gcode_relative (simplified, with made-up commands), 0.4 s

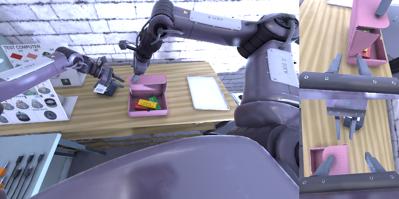R 544 -68 250, 33 35 -88, 94 -24 25, 80. L 574 8 160, -19 -72 -67, -97 25 0, 38. Base. Head -18 56. Camera 122 -21 609, 53 -17 -83, -31 -95 0

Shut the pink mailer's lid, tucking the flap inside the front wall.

T1 G91 G1 X0.6 Y-0.4 Z-0.4 A-0.1 B-0.3 C0.1 S79.5
T2 G91 G1 X14.0 Y-38.4 Z-66.9 A2.2 B-0.6 C-0.3 S0.0
